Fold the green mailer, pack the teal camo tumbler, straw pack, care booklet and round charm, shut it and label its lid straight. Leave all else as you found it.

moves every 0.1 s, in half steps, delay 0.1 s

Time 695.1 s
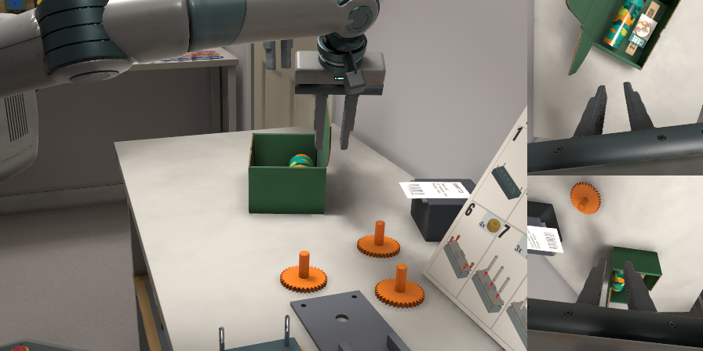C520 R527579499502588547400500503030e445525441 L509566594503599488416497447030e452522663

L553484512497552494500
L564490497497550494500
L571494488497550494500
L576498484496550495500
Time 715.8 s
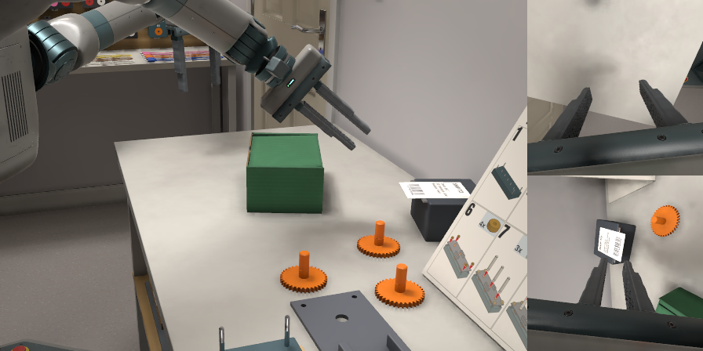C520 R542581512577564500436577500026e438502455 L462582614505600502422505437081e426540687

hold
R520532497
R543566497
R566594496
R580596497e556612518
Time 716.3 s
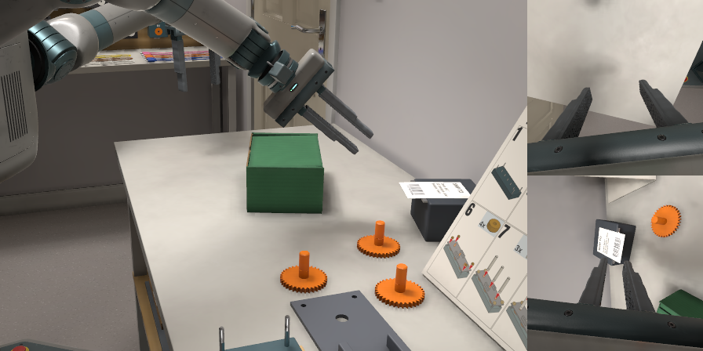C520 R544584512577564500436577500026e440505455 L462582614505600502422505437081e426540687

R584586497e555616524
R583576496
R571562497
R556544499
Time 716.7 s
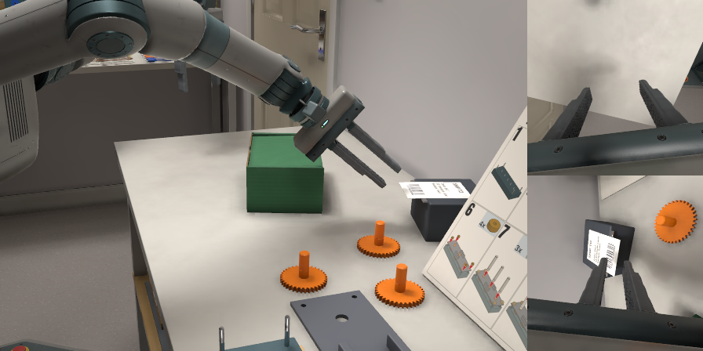C520 R558600512576564500436576500026e448522459 L463582614505600502422505437081e426540687

R539510499
R528478500
R523456499
R519452499498500499474
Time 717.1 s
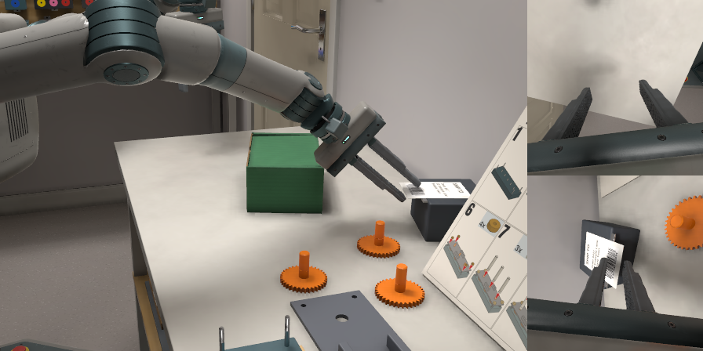C520 R566604512577564500436577500026e451530463 L463582614505600502422505437081e426540687

R513466498
R505490499
R501504498
R491504500
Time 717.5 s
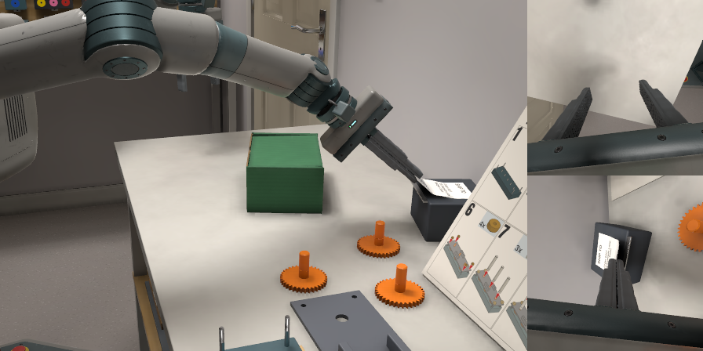C520 R569598512577564500436577500000e451529464 L462582614505600502422505437081e426540687

R497478498
R508450498
R519424499
R522408498
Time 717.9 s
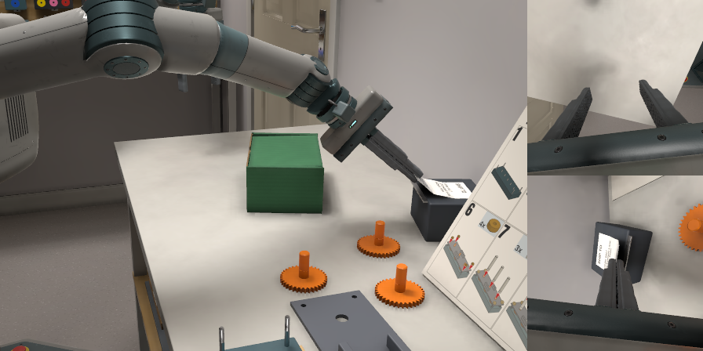C520 R569597512577564500436577499000e451528464 L462582614505600502422505437081e426540687

R512390500
R498380499
R491406500
R492444498
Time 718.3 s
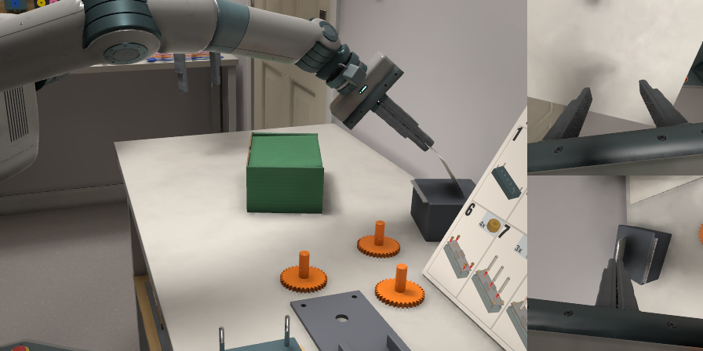C520 R572581512577564500436577500000e449523465 L463582614505600502422505437081e426540687

hold
hold
hold
hold
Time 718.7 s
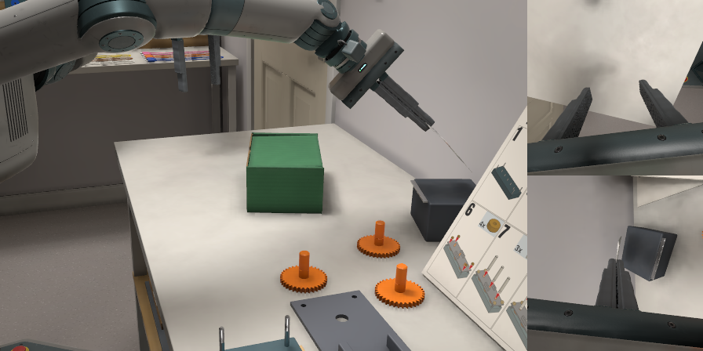C520 R571574512577564500436577500000e448520465 L463582614505600502422505437081e426540687

R488464505 L539496481499512502460
R477436512e486464508 L582494461499526502460e549448463
R448434530e475440507 L617494447501536503460
R421460549501502498500 L629492442501540503478
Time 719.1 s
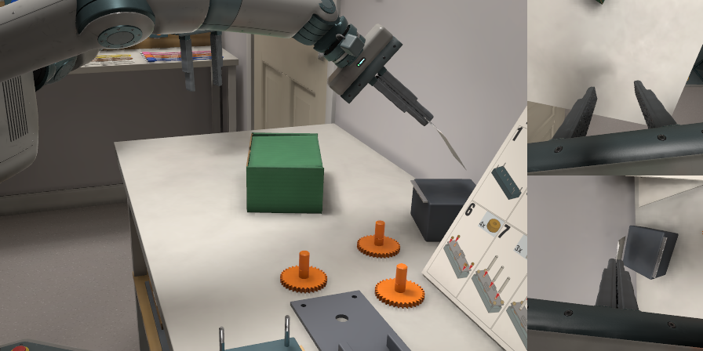C520 R569568513577564500436577500000e446515466 L470581611504600501418504444040e432533682

R399484564 L632492442499542502500
R390494571 L632492442500542500500
R388496572 L633494440498544499500e582454416
R385498573500502500500 L633494440500542500500
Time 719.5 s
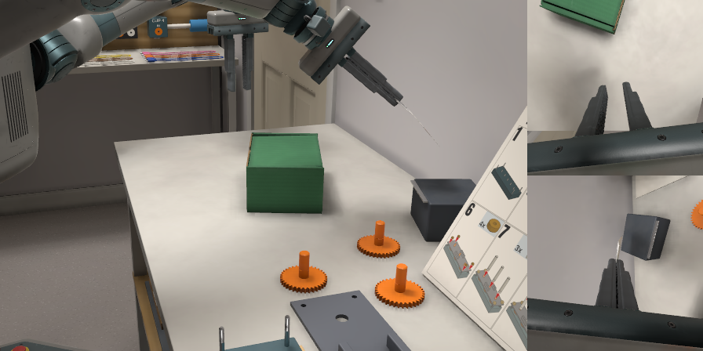C520 R556565522578563499437578500000e442506466 L489581603501600501408501461027e442526673

R385498573 L633492440500542500500
R385498573501502498500e470452540 L633492440500542500500
R387498574 L633492440498542499500
R388498572 L625494442498540499500e576490394
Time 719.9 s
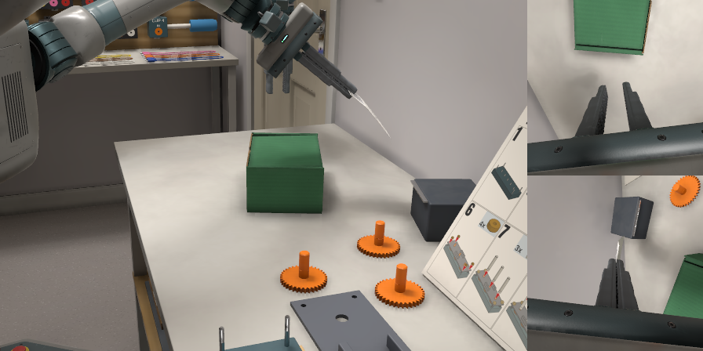C520 R538565534578562499438578501000e436496470 L511580594500600500401500484027e456521658

R388502572500502500500 L588494458499530497500
R389508573 L548496477
R391522569498502499500
R400534567498502499500e486490566
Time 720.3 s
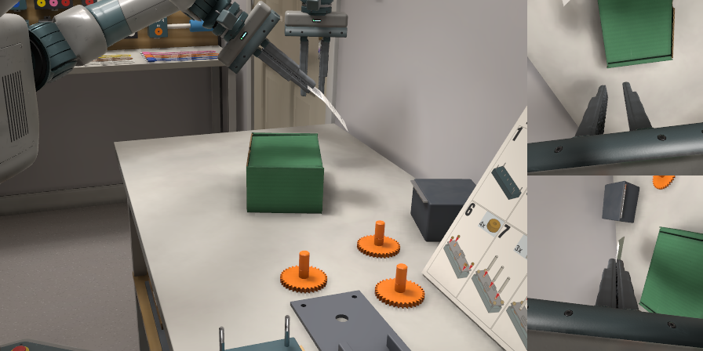C520 R520566546579562498438579502000e431489478 L527579587499600500400499502027e465519645

R429532545e492496551
L499498497500500500500
hold
hold
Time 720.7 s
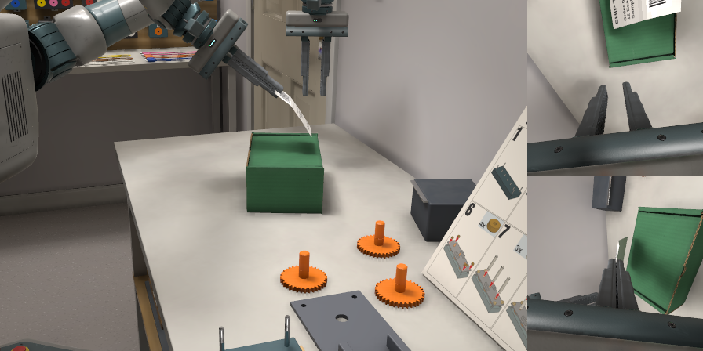C520 R507571555579561497439579501000e429487486 L528579587500600500400500503027e465519645

hold
hold
hold
hold
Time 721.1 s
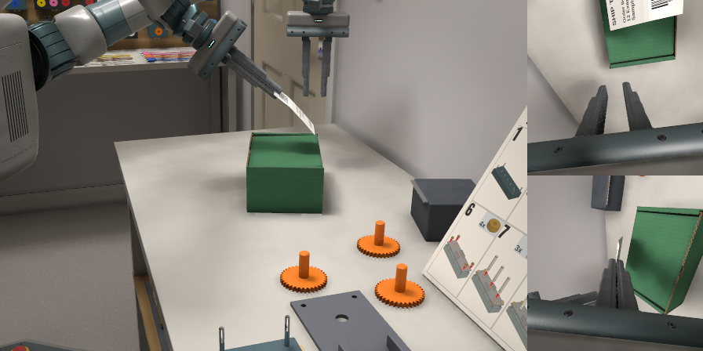C520 R507571555579561497439579502000e429487487 L528579587500600500400500503027e465519644

L498496499
hold
L497496501
hold
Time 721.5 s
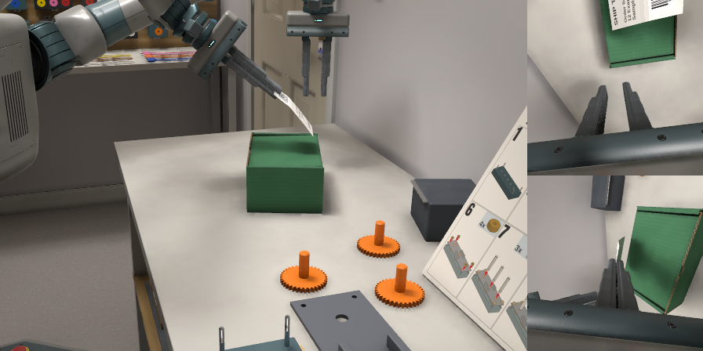C520 R507571555579562497438579502000e429487487 L528579587500600500400500503027e465519644

hold
R499534497
R499568497
R489580499
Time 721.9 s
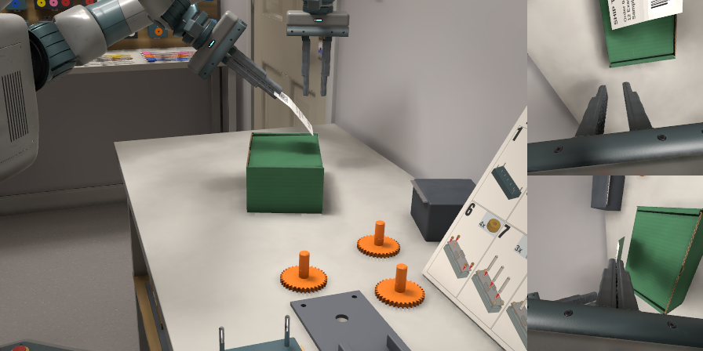C520 R507571555579561497439579502000e429488487 L528579587500600500400500503027e465519644

R479566500e531542506 L498500492
R470550499501500498500e532544495 L488510461
R468544500e531542494 L477520423
R473544499e528540500 L467530392
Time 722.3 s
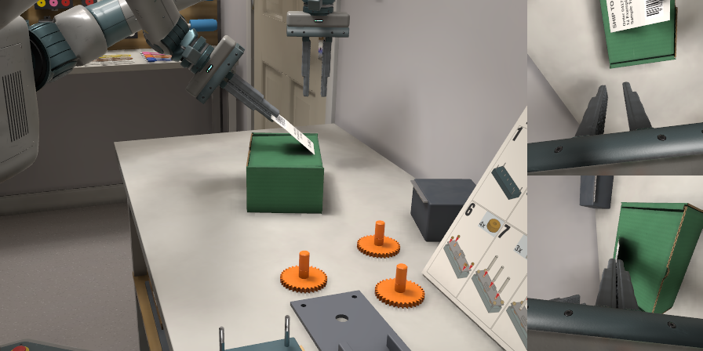C520 R505584555579561497439579502000e434494488 L528580586500600500400500503027e466519644

R478548499e531546499 L464534378
R482550499e536556493 L460536376
R486550501e533556494 L460540380
R491534500 L455556405
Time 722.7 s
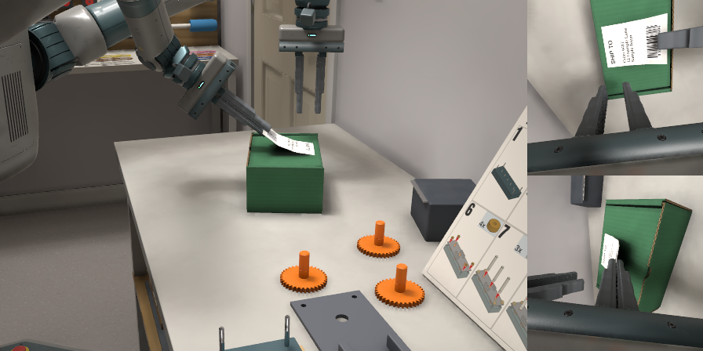C520 R502591555579561497439579502000e439501487 L523585568500600500400500503027e470518635

L452568436
L461556467
L476530486
L490510494
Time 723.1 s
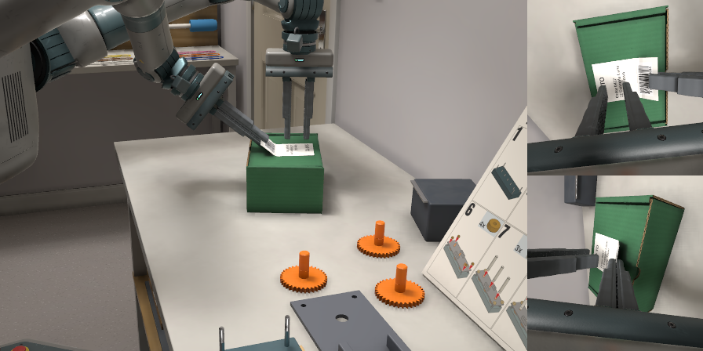C520 R501596555579561497439579502000e441506487 L516595555500600500400500503027e474521629

hold
hold
hold
hold
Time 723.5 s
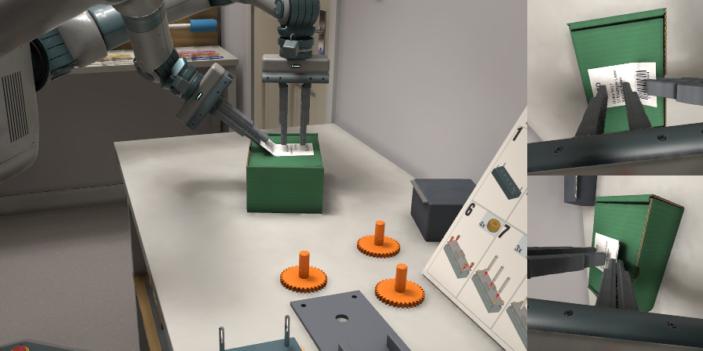C520 R501596555579561497439579502000e441506487 L515597554500600500400500503027e474521629

L498512499e503502495
L498526499
L498526499
R499498497500500500513
R501496498
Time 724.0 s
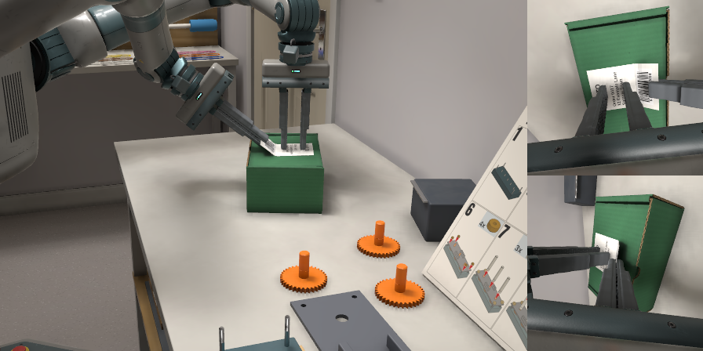C520 R501596555579561497439579502000e441506487 L515599554500600500400500503026e475522629

R498488499
R472466500
R440440500 L496502500
R414418502 L481486501
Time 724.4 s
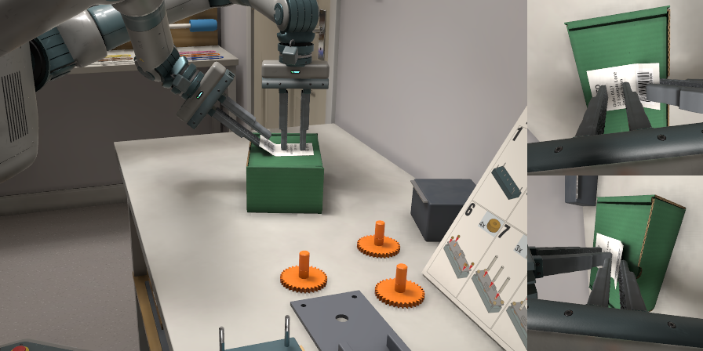C520 R501595555579561497439579502013e441505487 L515599554500600500400500503026e475522629

R412414501 L467470502
R435436502 L449472501
Re480470503 L442488501
R485486498 L453516501
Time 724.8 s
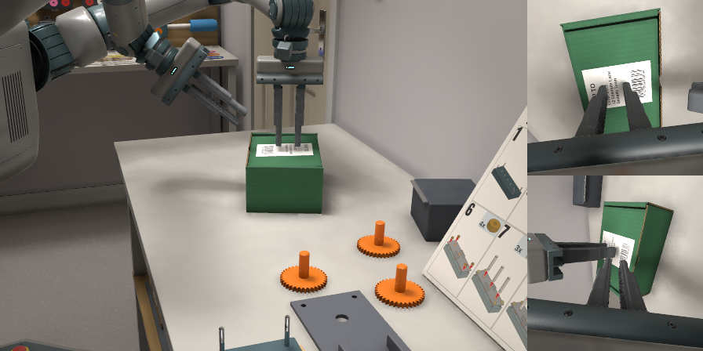C520 R488582555579561498439579502013e435495485 L511597554500600500400500503027e473520630

L475532500
L491528500
hold
L497506498
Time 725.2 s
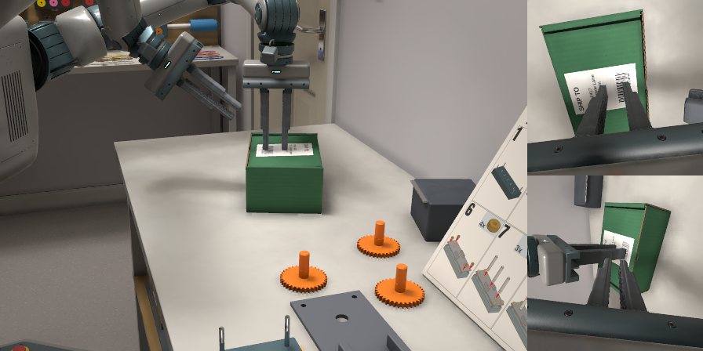C520 R486581555579561497439579502013e434493486 L506600555500600500400500503026e473521632

R498498499
hold
hold
hold
R487470499500500500537 L501462498501500503524e494480494
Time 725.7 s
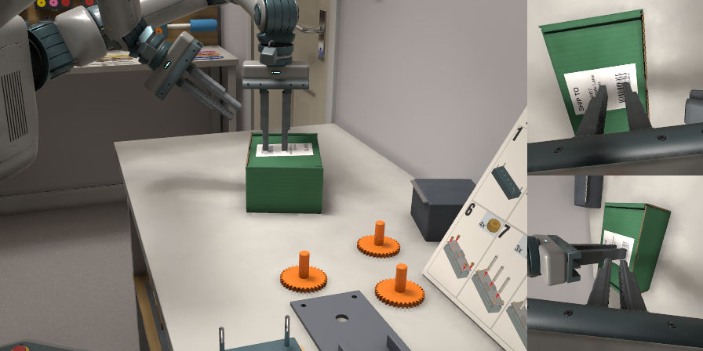C520 R486581555579561497439579502013e434493486 L506600555501600500400501503027e473521632

R475442500 L508420498
R465416501 L539390497500500500500
R462412499 L565386495
R470436499 L591396494
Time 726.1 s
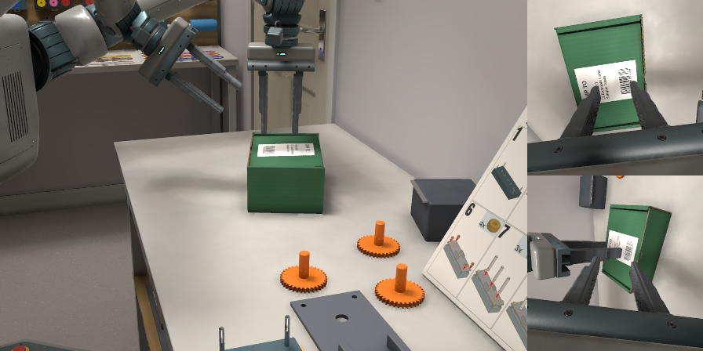C520 R482570555579561497439579502050e429487483 L511586554500600500400500503051e472516630

L600408495e512476438
R496488500 L574436496
L540464498
hold
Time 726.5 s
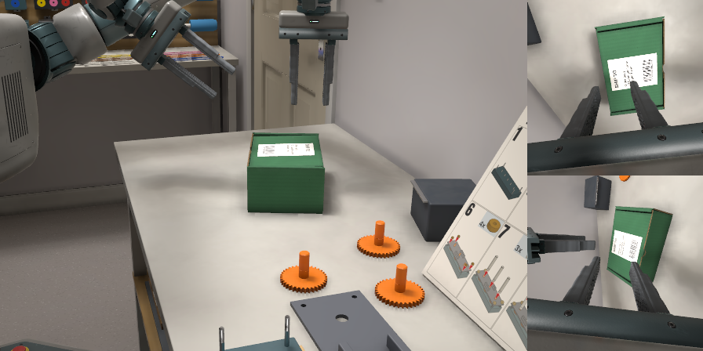C520 R480566555579561497439579502050e427485482 L523575554499600500400499503051e473513623

hold
R497498498
hold
hold
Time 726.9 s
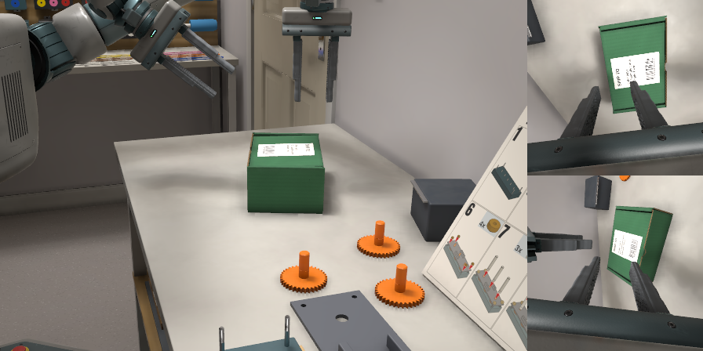C520 R480566556579561497439579502050e427485483 L524574554500600500400500503051e473512622

hold
L498498496
hold
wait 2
L498498499
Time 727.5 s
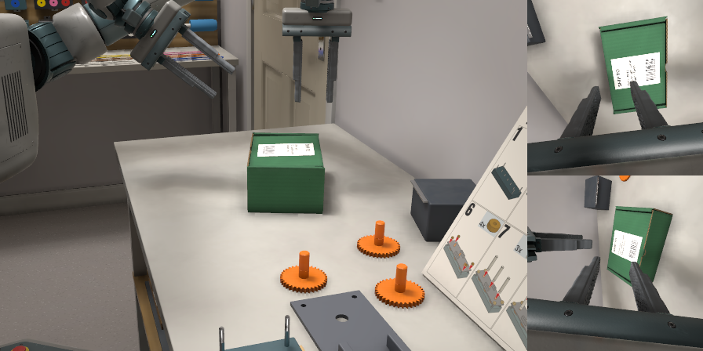C520 R480566555579561497439579502050e427485482 L524574554500600500400500503051e473512622

hold
hold
hold
hold
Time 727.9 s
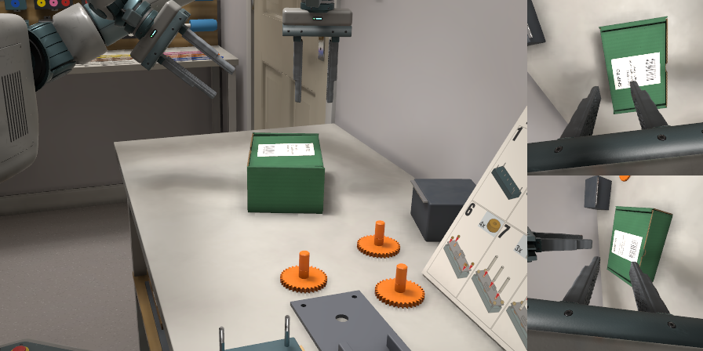C520 R480566555579561497439579502050e427485482 L524574554500600500400500503051e473512621

hold
hold
hold
hold
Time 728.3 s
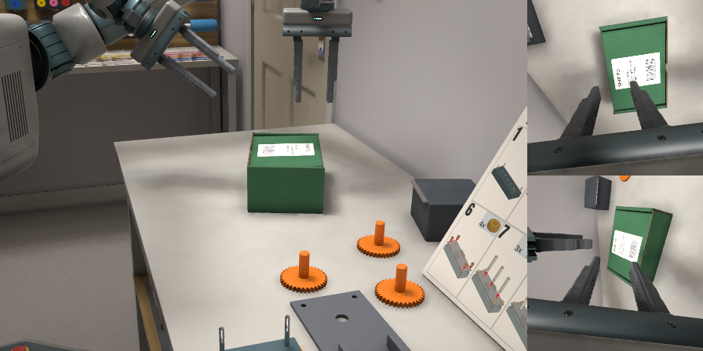C520 R480566555579561497439579502050e427485482 L524574554500600500400500503051e473512621

done
